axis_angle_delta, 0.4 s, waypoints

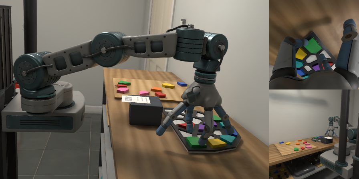R 509 -347 42, 0 0 -100, -7 100 0, 59, tips 0 -39 158, 114 0 146, 0 39 158, -114 0 146. Base. Camera 187 -1038 359, 17 95 -26, 98 -15 9

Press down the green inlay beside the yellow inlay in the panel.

position: -0.3 3.4 0.0; rotation: -0.54 0.79 -0.27 0.1; thumb: 0.0 0.0 0.0; index: 1.0 0.0 -0.8; middle: 0.0 0.1 0.0; ring: -0.9 0.0 -0.7
base: 0.0 0.0 0.0
